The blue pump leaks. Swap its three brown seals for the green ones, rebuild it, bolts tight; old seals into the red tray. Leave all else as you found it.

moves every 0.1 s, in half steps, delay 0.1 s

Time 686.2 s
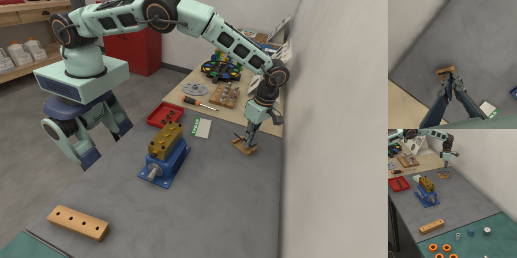C540 R563622384500600500420500440004e480520397

R431450495500522500500
R419448494500526500500
R415448494500528502500
R415448492500528504500
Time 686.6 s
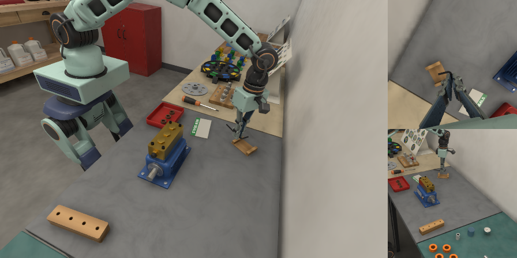C540 R548610383501600500411501454004e470501395

R417450492502528502500
R417450492502526502500
R417450492500526504500
R415452492500528506500
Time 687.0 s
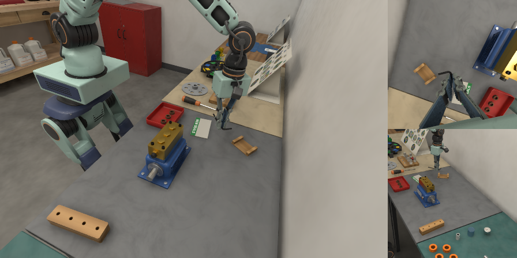C540 R530599381501600500404501474004e455484397

R415458492499530510500
R411470490499530520500
R409484489500530528500
R411496486501530536500
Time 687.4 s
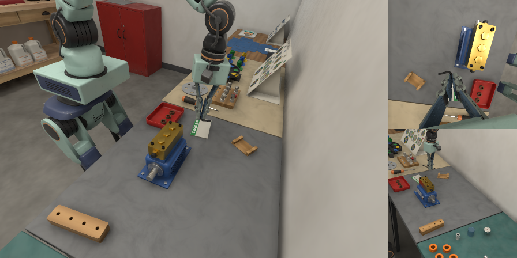C540 R511590379494600500400494496004e443474402

R411498486503532540500
R411500486505532540500
R413502486509530537500
R421506488508526533500
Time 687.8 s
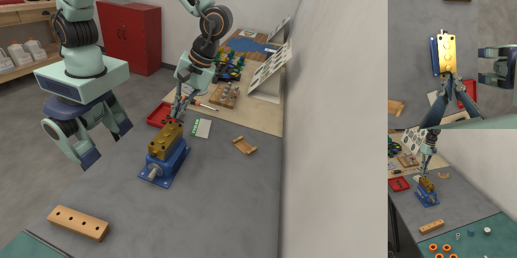C540 R491589377469595506407468519004e444475400

R437512489508522527500
R459520493505514520500
R478524496503508512500
R490516499
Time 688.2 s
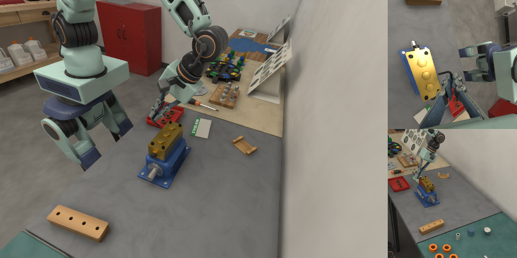C540 R477592374452586519420449531004e447480395

R496506500500500500500
hold
hold
R506516498
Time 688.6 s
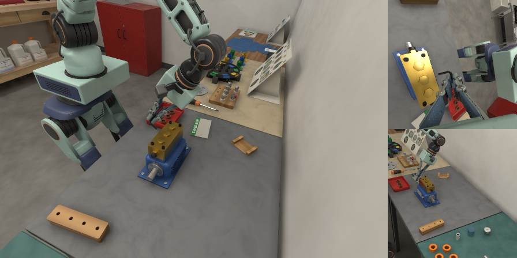C540 R475594374451585519421447532004e448481394

R508528497500500498500
R512518495495500488500
R512496495490500477500
R512486497490500473500
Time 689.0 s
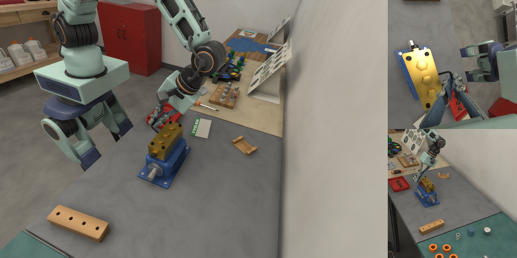C540 R477598374452585519421448532004e449482393

R512486495490500473500
R512490495490500473500
R512490495488500471500
R514492495488500471500
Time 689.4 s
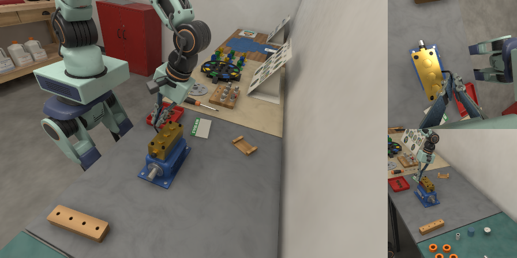C540 R479595373472595511412470536004e439473399

R514494497490500473500
R512496497490500473500
R508496497490500475500
R504490498493500482500
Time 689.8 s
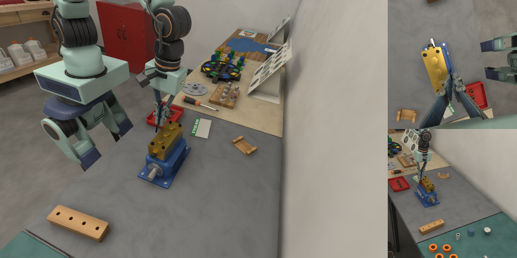C540 R481594372492600503408492537003e429467405

R502484500
R502480500
R502480500
R507482508500498500500
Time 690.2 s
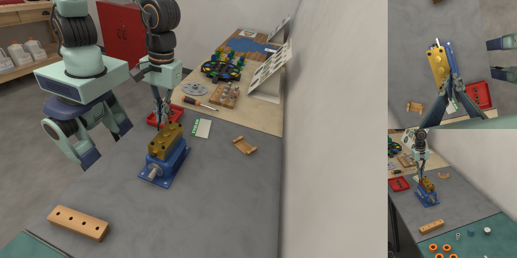C540 R482591372500600500407500537003e425465409

R515484517496496498500
R528492532492496499500
R537500541490496497500
R535504536492496497500
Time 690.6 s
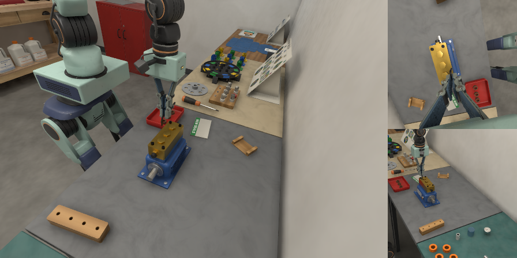C540 R486587376501600497406502535003e424464412

R524504528494496496500
R513502513
R504500504
hold
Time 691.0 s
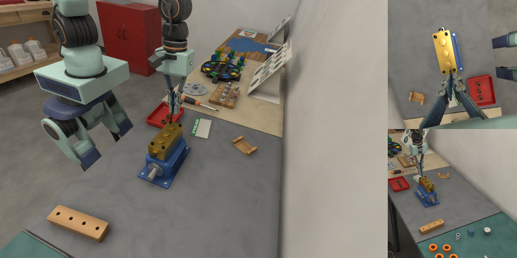C540 R491588382503600492406506533003e425464414

hold
R495504510
R491508519498500500500
R495508514
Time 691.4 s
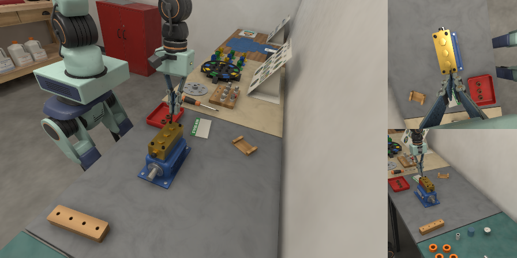C540 R491588382503600492406506533003e425464414

R498508506
R500510500
R502512500500504500500
R508508497500532500500
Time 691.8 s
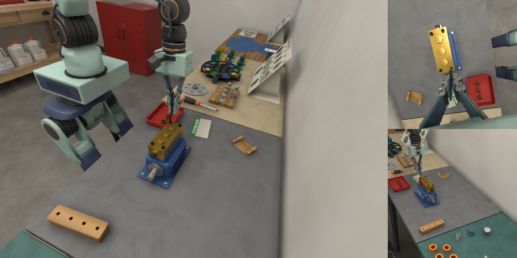C540 R490591384503600491406506533003e425464415

R512508493502562500500
R515506489502588500500
R515508485500602500500
R513506479500610498500
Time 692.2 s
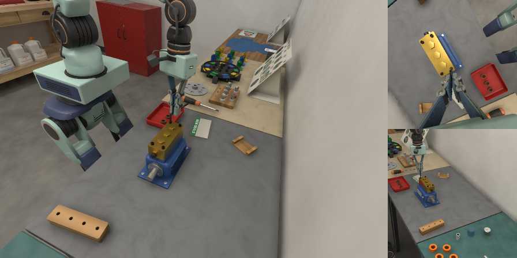C540 R492591383499600491427506568003e430465414

R510506477500606498500
R505506480500594498500
R503504482498578500500
R499504490496548498500
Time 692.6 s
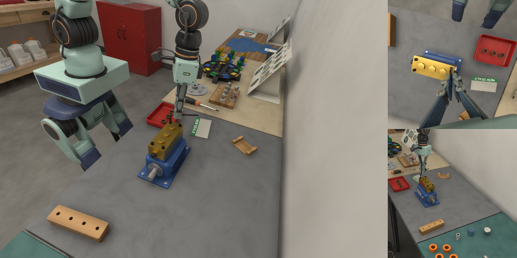C540 R494591379492600495495505600003e436468413

hold
hold
hold
R499504492500532502500
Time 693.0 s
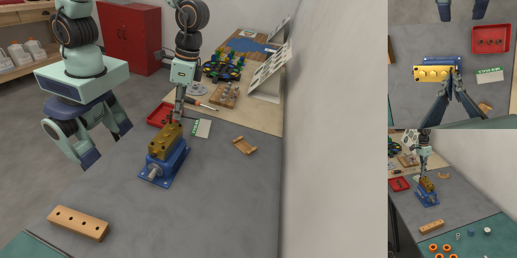C540 R494591378492600495514506599003e437468413

R497504486500564502500
R493504482500584500500
R491504483498594500500
R489504485498590502500
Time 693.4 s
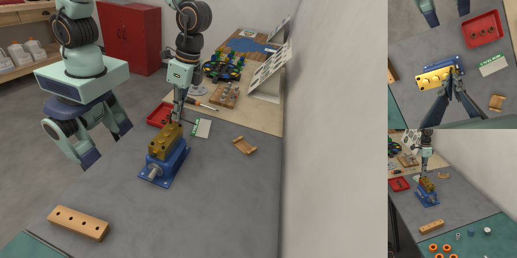C540 R493591376491600499549505587003e439469412

R489504489498576502500
R492504495498548502500
R496504498498522502500
R498504498
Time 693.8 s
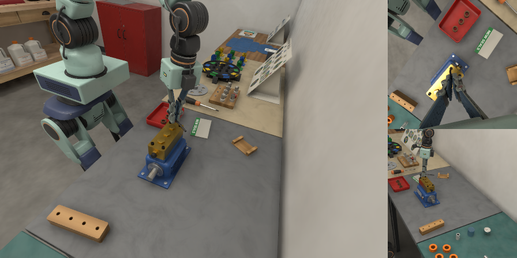C540 R492591374492600503585505553004e440469412

hold
R500504498502504502500
R502504500502486502500
R504502502500472500500
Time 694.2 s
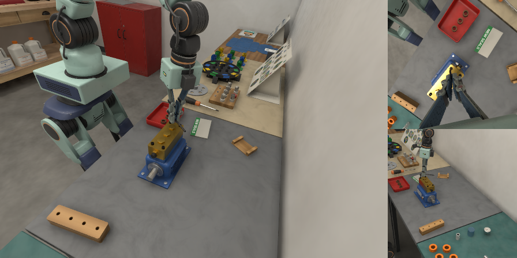C540 R492591374491600503585506552004e440469412

R504498502500478500500
R502492500500490500500
R500490500
R500490498
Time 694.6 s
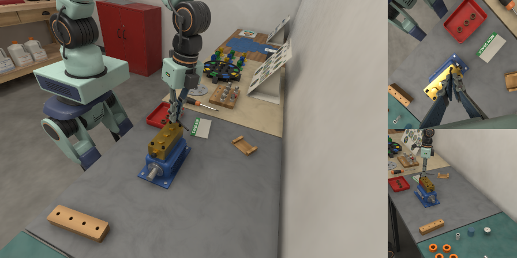C540 R492591374490599502577506564003e440469412

R499488486500498500500
R496486466500496500500
R490492443500494500500
R486500423500492500500
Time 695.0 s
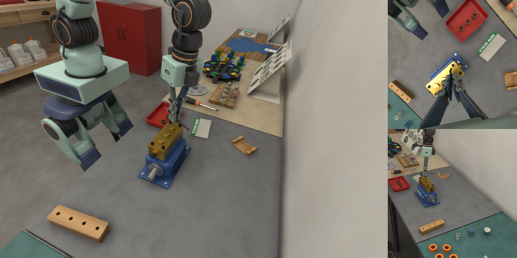C540 R492588372490600502576506565003e439469412

R488504413500490500500
R488502417498490500500
R487500433498492498500
R491500455498494498500
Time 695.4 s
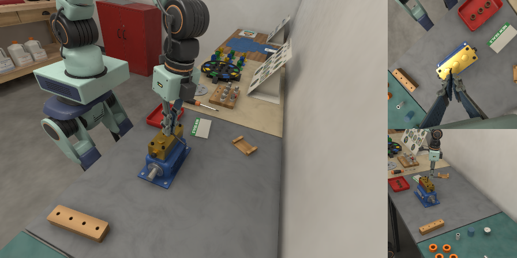C540 R489588353490599502571506570003e441473404

R496500476
hold
hold
hold
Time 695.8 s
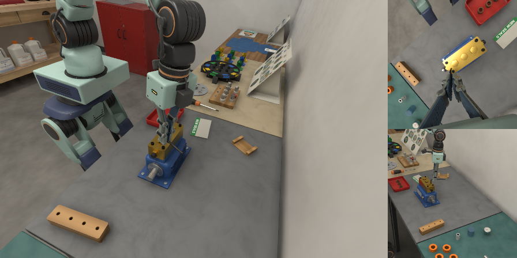C540 R487588346491600501569506572003e441474401

hold
hold
hold
R500500502
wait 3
R509506491
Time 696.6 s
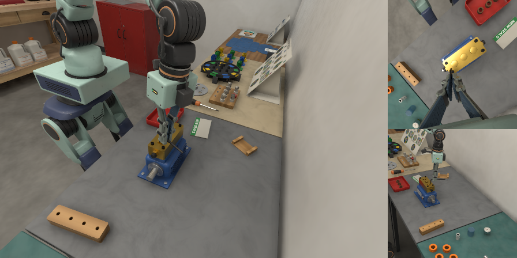C540 R487588347491600500569506572003e441474401

R519510485
R515510489
R506508496
R500510500500500498500
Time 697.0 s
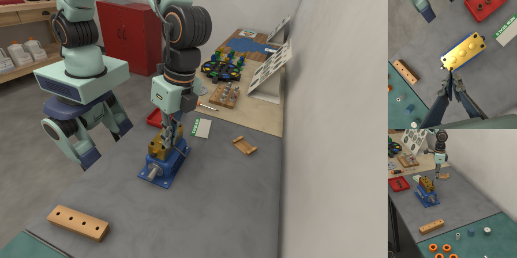C540 R490590345490600501569506572003e444476399

R498512500500506498500
R496508496500532500500
R491508493500562500500
R485508493500586500500
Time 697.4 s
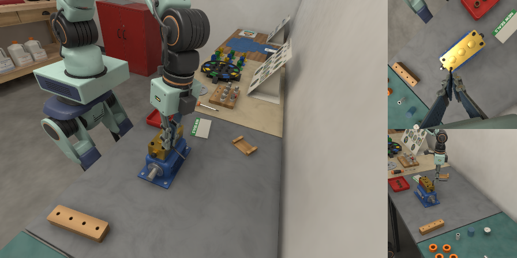C540 R490591344491600502576506565003e445476399

R479508493500604500500e511504509
R476508498500610502500
R476506502500606502500
R478504508500596502500
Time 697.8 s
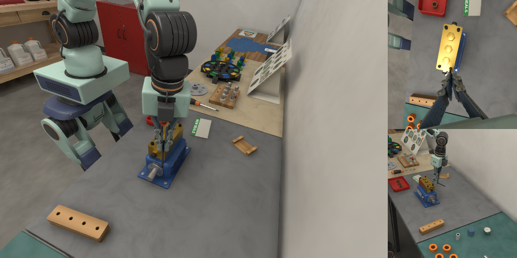C540 R486591342495600507600505498003e446477400

R485502509500580504500
R492504507502546504500
R496504506502520502500
hold
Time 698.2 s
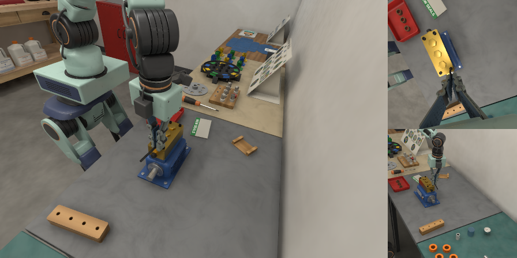C540 R483591343499600508585505447003e446476403

hold
R496504506502524502500
R493504509502546502500
R491504513502560500500
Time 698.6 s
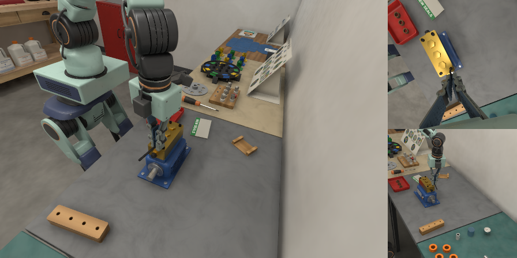C540 R482591343499600508581505441003e446475403

R491504513504568500500
R493504515504566500500
R497504512504556502500
R499504510504536502500
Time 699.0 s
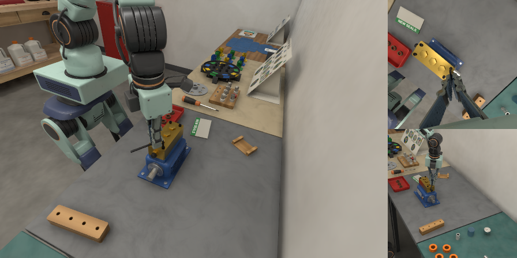C540 R481591345503600507549504413003e445474406

hold
hold
R502504502502486498500
R504502498502468498500
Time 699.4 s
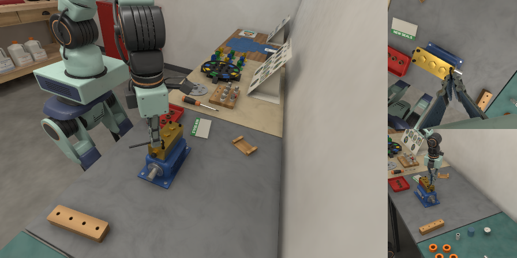C540 R480591346503600507537505407004e445474407

R504498498502476498500
R502492500
R502490502
R502490502500496500500
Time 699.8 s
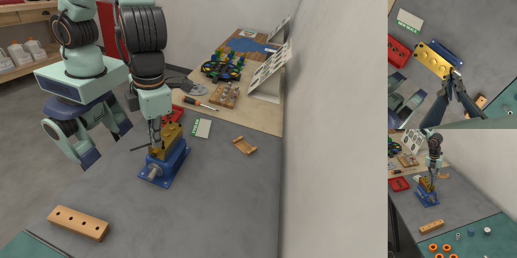C540 R481591345503600508551506414003e445474406

R500488498500480500500
R500486496500460500500
R502490494500436500500
R504498494500416500500
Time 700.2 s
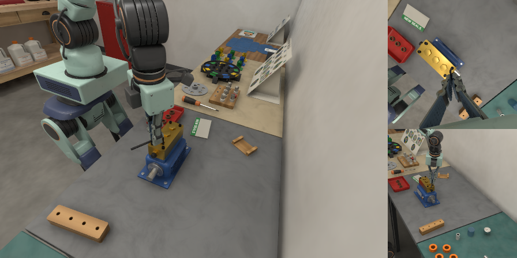C540 R481588345502600509564506423003e444473406

R506502496502404500500
R506502498502402500500
R506502502500402498500
R509502507500402498500
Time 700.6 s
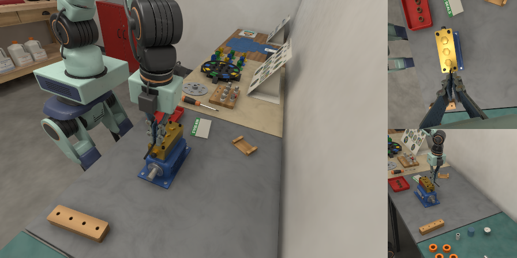C540 R482588344496600509596506472003e444474402

R507500510500402498500
R507500512500406500500
R503500512500424500500
R503500512500442500500
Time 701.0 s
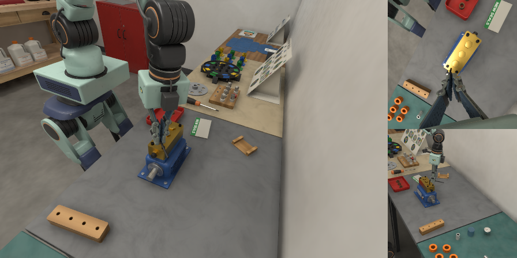C540 R484588346491600503586506551003e441473402

R502500506500468500500
R500500502
hold
hold
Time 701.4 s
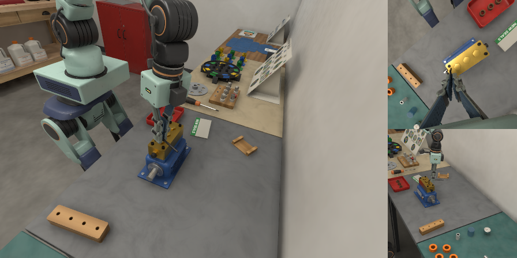C540 R484588348491600501569506572003e440472403

R490504501500500496500
R482508501498500494500
R486508501
R496508500
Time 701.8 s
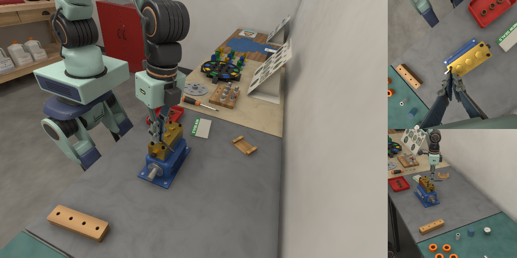C540 R482589348493600500569505572003e438471403

R502512500
R500512500500506500500
R496508496500532500500
R491508493500562500500
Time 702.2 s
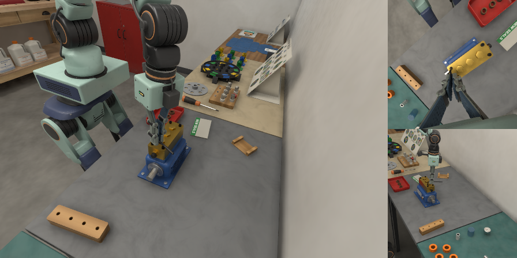C540 R481591348493600500570505571003e439472403

R485508491500586500500
R479508493500604500500
R476508498498610502500
R476506502498606504500
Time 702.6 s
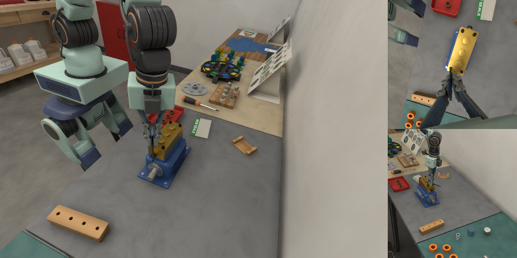C540 R478591346496600505600504509003e440472403

R480504505500596504500
R484502507500578502500
R490502507500546502500
R496502504502518502500
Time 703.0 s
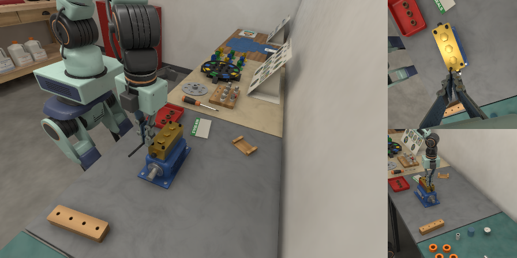C540 R474591347499600506585504448003e440471406

hold
hold
R494502506500528500500
R491502511500558502500
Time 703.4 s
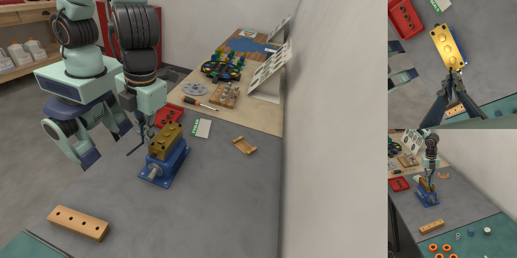C540 R474591347499600506582504443003e440471406

R489504513502578502500
R491504515504586502500
R493504517502582500500
R495504516502568500500
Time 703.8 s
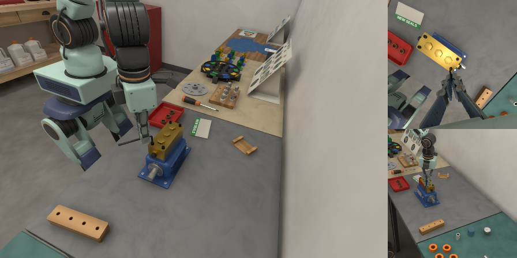C540 R472591349502600505541504409003e440470409

R497504512502544500500
R498504506504520500500
hold
R500504504
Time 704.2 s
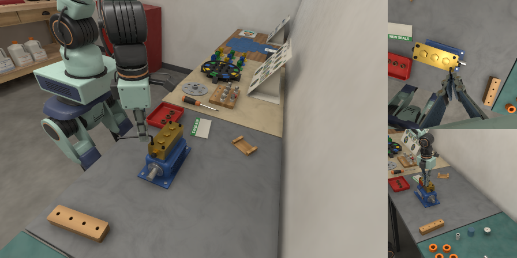C540 R472591350503600505519504402004e439469412

R500504504502502500500
R502502500502486500500
R502502498502470500500
R502498498502476498500
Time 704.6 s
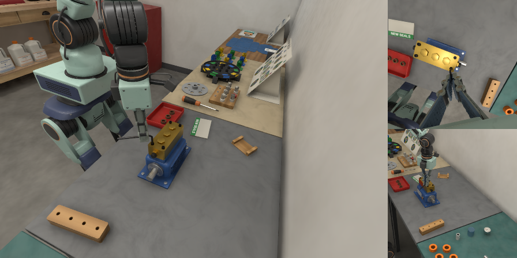C540 R472591350503600506526505404003e440470411

R500492500
R500490502500496500500
R502490502500494500500
R508488501500480500500
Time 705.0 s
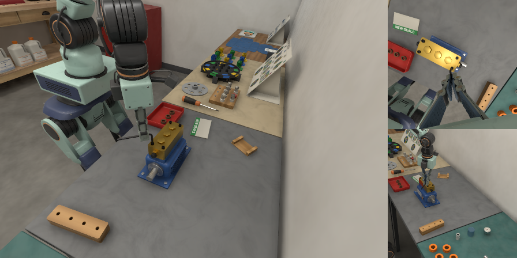C540 R472590350503600506534505406003e439469411

R517486507500458500500
R529492514500430500500
R542498521500406500500
R550502526500394500500
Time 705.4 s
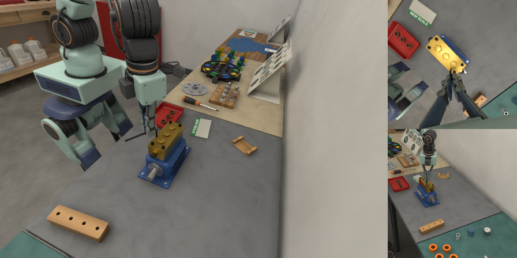C540 R476588352501600507562505421003e438469411

R552500532500390498500
R553500536500390498500
R553500540500390498500
R551502542502394498500
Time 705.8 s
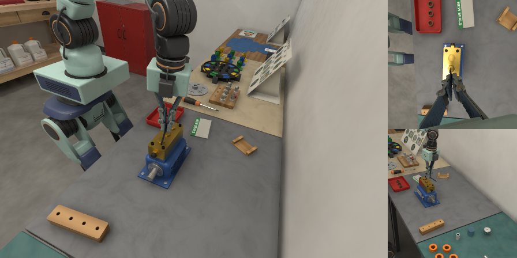C540 R488588360495600504600505502003e441470410

R549502545502396498500
R539500539500414498500
R526500528500442500500
R513500515502470500500
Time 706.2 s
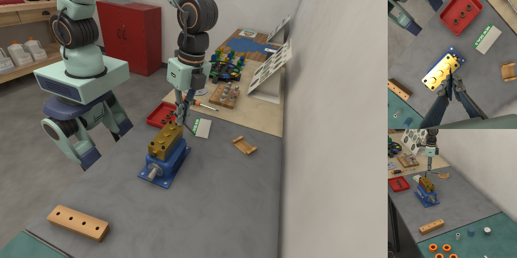C540 R498588368494600500575505566003e442471412

R504502504502490500500
hold
hold
R507502508498502496500
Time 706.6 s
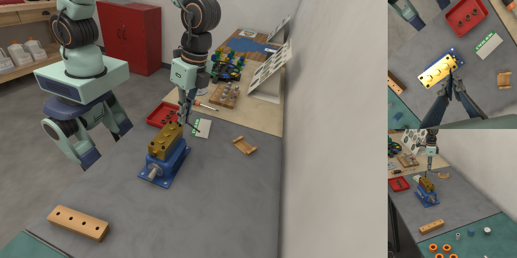C540 R499588369493600501569504572003e443471411

R511506513497502492500
R507508512498500494500
R502508504
R500510500
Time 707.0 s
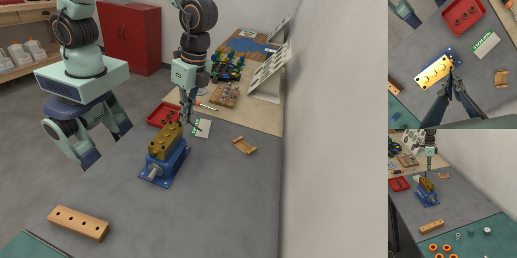C540 R501590371497600499569503572003e442470413

R498512498502506500500
R496508496500532500500
R489506493500562500500
R483508493500588500500
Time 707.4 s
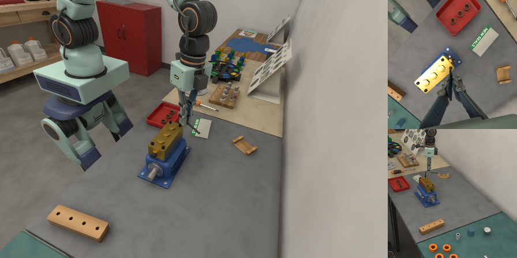C540 R500591371497600500580502560003e443471412

R480506495498604500500
R476506500498610502500
R476508502500612504500
R478508506502598504500
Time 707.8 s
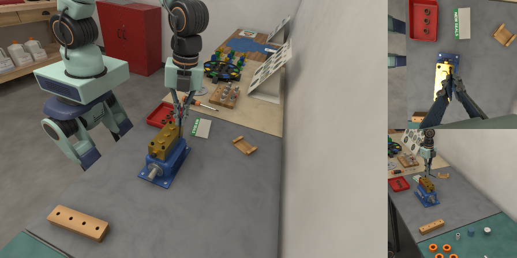C540 R496591370499600501600501491003e442470415

R483508509500584502500
R490506507500552502500
hold
hold
